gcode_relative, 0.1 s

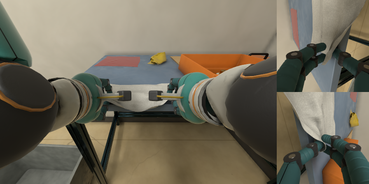R 443 -104 34, 85 -2 -52, 52 0 85, 0, tips 0 -7 147, 12 5 148, -12 4 149. L 445 95 33, 86 0 -52, -52 -1 -86, 10, tips 0 27 146, 12 -2 146, -12 1 146. Base. Head 0 32. Camera 198 0 199, 85 0 -53, 0 -100 0

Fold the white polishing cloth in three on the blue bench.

T1 M100 (thumb) 0.0 4.5 -2.7
T1 M100 (index) 0.0 -3.7 -1.8
T1 M100 (middle) 0.0 -3.8 -1.7
T2 G91 G1 X0.0 Y0.0 Z0.0 A0.0 B0.0 C0.0 S0.8
